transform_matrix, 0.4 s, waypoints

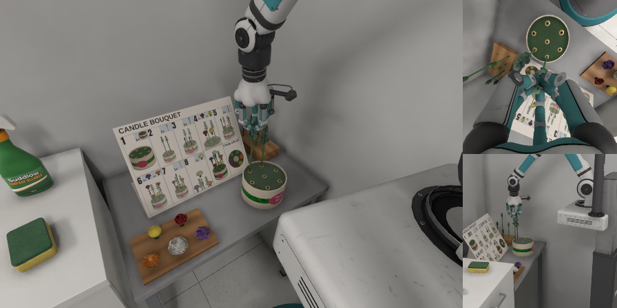R 545 69 279, 9 -13 -99, 18 98 -11, 12, tips 0 -15 146, 13 -4 146, 8 10 146, -8 12 146, -14 -6 147. Camera 20 334 628, 73 -27 -62, -33 -94 2
matrix: -0.979 0.181 0.095 0.545 0.169 0.978 -0.126 0.069 -0.116 -0.107 -0.987 0.279; gripper: 0.012; thumb: 0.000 -0.015 0.146; index: 0.013 -0.004 0.146; middle: 0.008 0.010 0.146; ring: -0.008 0.012 0.146; little: -0.014 -0.006 0.147

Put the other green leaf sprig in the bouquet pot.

matrix: -0.979 0.181 0.095 0.545 0.169 0.978 -0.126 0.069 -0.116 -0.107 -0.987 0.269; gripper: 0.000; thumb: 0.001 -0.004 0.140; index: -0.001 -0.001 0.138; middle: 0.001 -0.001 0.138; ring: -0.003 -0.003 0.137; little: 0.004 0.001 0.135
